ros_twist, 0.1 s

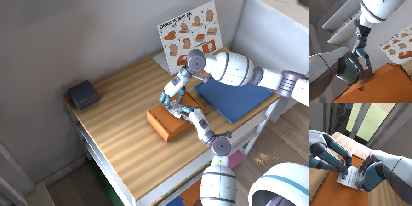R 708 -14 906, -3 0 -100, 20 98 -1, 27, tips 22 34 153, 30 81 154, 6 81 154. L 632 -13 911, 85 5 -53, -53 -2 -85, 0, tips 22 -51 152, 30 -66 154, 6 -68 153. Base. Camera 102 578 1996, 48 -38 -79, -61 -80 1

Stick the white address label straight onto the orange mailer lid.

right_twist: {linear: {x: -0.002, y: -0.008, z: -0.048}, angular: {x: 0.00, y: 0.00, z: 0.00}}
right_gripper: {position: 0.026}
right_thumb: {thumb_x: 0.000, thumb_y: 0.000, thumb_z: 0.000}
right_index: {index_x: 0.000, index_y: 0.000, index_z: 0.000}
right_middle: {middle_x: 0.000, middle_y: 0.000, middle_z: 0.000}
left_twist: {linear: {x: 0.000, y: 0.000, z: 0.000}, angular: {x: 0.00, y: 0.00, z: 0.00}}
left_gripper: {position: 0.000}
left_thumb: {thumb_x: 0.000, thumb_y: 0.000, thumb_z: 0.000}
left_index: {index_x: 0.000, index_y: 0.000, index_z: 0.000}
left_middle: {middle_x: 0.000, middle_y: 0.000, middle_z: 0.000}
cmd_vel: {linear: {x: 0.000, y: 0.000}, angular: {z: 0.00}}
